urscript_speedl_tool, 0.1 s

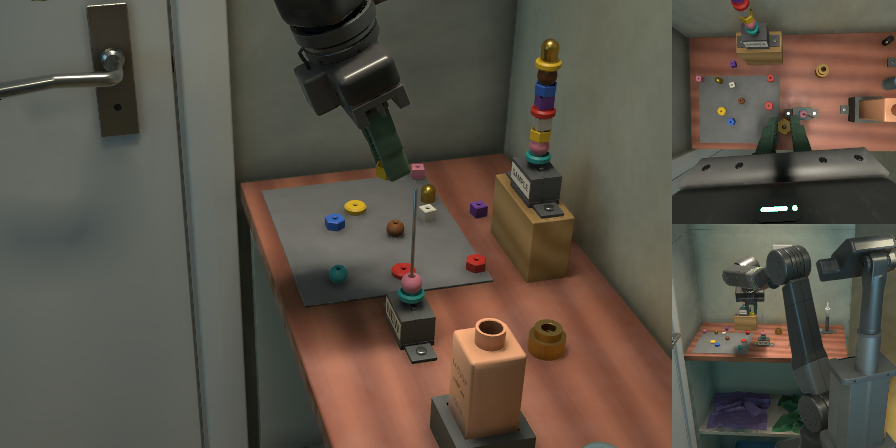R 48 446 856, 34 93 12, 31 1 -95, 19. Camera 1468, 0 51 86, 100 0 0

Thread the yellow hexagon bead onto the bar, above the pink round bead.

speedl(in_tool([0.049, 0.115, -0.055, -0.14, 0.02, 0.19]), a=5)
rq_move(221)
